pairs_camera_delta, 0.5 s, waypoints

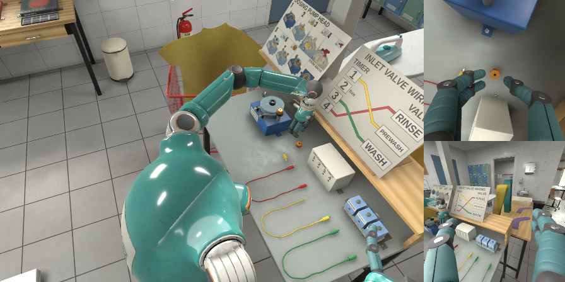R 410 234 614, 67 -52 53, 75 47 -47, 126, tips 0 -75 146, 12 74 147, -12 74 147. L 386 -44 1294, 0 65 76, 81 -44 38, 31, tips 0 25 146, 12 -23 146, -12 -23 147. Base. Camera 1050, -1 -65 -76

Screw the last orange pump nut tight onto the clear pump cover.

R: position x=+0 y=+0 z=+0 | L: position x=+14 y=+38 z=+23 rotation rx=-0.2 ry=-14.1 rz=-16.4 grip=-1 thumb thumb_x=+0 thumb_y=-1 thumb_z=+0 index index_x=+0 index_y=+0 index_z=+0 middle middle_x=+0 middle_y=+1 middle_z=+0
